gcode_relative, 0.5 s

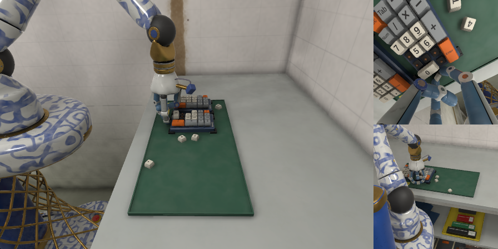R 471 89 25, 0 0 -100, -91 -41 0, 27, tips 0 29 102, 16 9 148, -16 9 147. Base. Camera 554 -497 372, -4 84 -54, 100 3 -3

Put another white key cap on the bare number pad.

G91 G1 X-0.1 Y-3.8 Z6.9 A0.0 B0.0 C0.0 S24.8
